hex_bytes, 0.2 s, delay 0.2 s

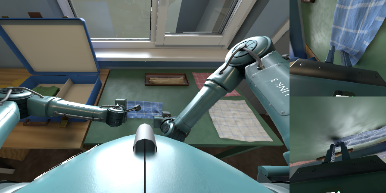R 88 497 285, -6 68 73, -100 -9 0, 20. L -117 494 337, -3 72 69, 0 70 -72, 20. Base. Head 0 50. Camera 1268, 0 76 65, 100 0 0

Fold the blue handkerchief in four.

8087F479B8148967FED1E7F687A75A7D7803800D18800800800800800
